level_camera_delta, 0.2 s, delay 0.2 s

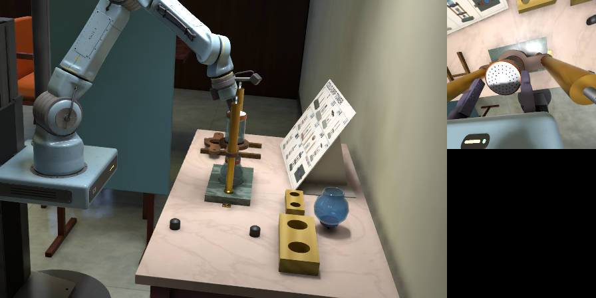R 67 464 1547, 38 92 -4, -9 0 -100, 68. Camera 702, 3 35 94, 100 -7 0

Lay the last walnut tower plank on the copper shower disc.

R495479502
